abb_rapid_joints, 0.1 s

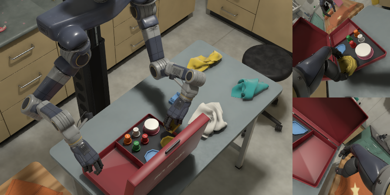R joints 98 51 -67 106 60 -81 -9, 403 -449 972, 0 0 -100, 100 0 0, 38, tips 15 20 124, 24 74 125, 6 73 125, -10 40 66, -22 39 60. L joints -18 39 2 78 35 -102 -60, 481 -32 928, -1 0 -100, -2 100 0, 59, tips 15 -9 124, 24 -83 125, 6 -84 126, -10 -43 56, -22 -42 51. Torso joints 605. Base. Camera 1147 -961 2353, -45 50 -74, 74 67 0
T_ROB_R: MoveAbsJ [98.4,50.7,-66.6,105.9,60.0,-81.2,-9.2], vmax, fine, tool0;
T_ROB_R: g_MoveTo 38.2;
T_ROB_R: Set_thumb [15.0,20.1,124.4];
T_ROB_R: Set_index [23.9,73.6,124.9];
T_ROB_R: Set_middle [5.9,73.1,125.1];
T_ROB_R: Set_ring [-10.0,40.3,66.3];
T_ROB_R: Set_little [-21.8,38.7,59.7];
T_ROB_L: MoveAbsJ [-18.2,39.3,1.8,78.2,34.8,-102.2,-59.9], vmax, fine, tool0;
T_ROB_L: g_MoveTo 59.5;
T_ROB_L: Set_thumb [15.0,-9.0,124.3];
T_ROB_L: Set_index [24.2,-82.8,125.5];
T_ROB_L: Set_middle [6.5,-84.1,125.7];
T_ROB_L: Set_ring [-10.4,-42.6,56.0];
T_ROB_L: Set_little [-22.3,-41.8,50.6];
Set_torso [604.9];
Set_base [0.0,0.0,0.0];

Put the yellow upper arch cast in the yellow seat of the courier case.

T_ROB_R: g_MoveTo 38.3;
T_ROB_R: Set_thumb [15.1,20.1,124.4];
T_ROB_R: Set_middle [5.9,72.6,125.0];
T_ROB_R: Set_ring [-10.0,40.3,66.4];
T_ROB_R: Set_little [-21.6,38.6,59.7];
T_ROB_L: MoveAbsJ [-19.8,42.6,0.7,72.0,35.3,-99.7,-61.9], vmax, fine, tool0;
T_ROB_L: g_MoveTo 44.7;
T_ROB_L: Set_thumb [15.9,-30.8,121.4];
T_ROB_L: Set_index [23.1,-72.9,124.7];
T_ROB_L: Set_middle [6.4,-72.0,123.6];
T_ROB_L: Set_ring [-10.6,-42.8,55.9];
T_ROB_L: Set_little [-22.0,-41.9,50.5];
Set_base [0.1,0.0,0.0];
